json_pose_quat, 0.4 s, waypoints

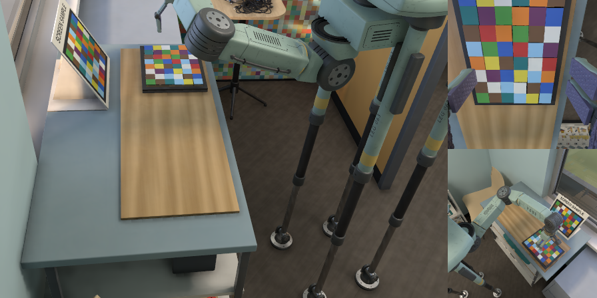R 532 -361 148, 0 1 -100, -98 21 1, 101. Base. Camera 943 936 879, -32 -68 -66, -93 35 9
{"arm": {"position": [0.532, -0.361, 0.148], "rotation": [0.003, -0.630, 0.776, 0.006], "gripper": 0.101}, "base": [0.000, 0.000, 0.000]}

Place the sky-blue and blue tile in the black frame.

{"arm": {"position": [0.543, -0.393, 0.163], "rotation": [0.003, -0.630, 0.776, 0.002], "gripper": 0.110}}
